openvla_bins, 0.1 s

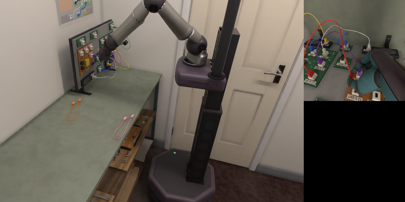R -330 -333 1487, -57 -43 70, -5 87 49, 5, tips 16 33 124, 16 59 125, 6 45 62, -10 43 56, -22 42 51. Base. Camera 1667, 7 -84 -53

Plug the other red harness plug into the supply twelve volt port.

126 127 128 128 128 128 0 128 128 128 128 128 128 128 128 128 128 128 128 128 128 128 128 128 128
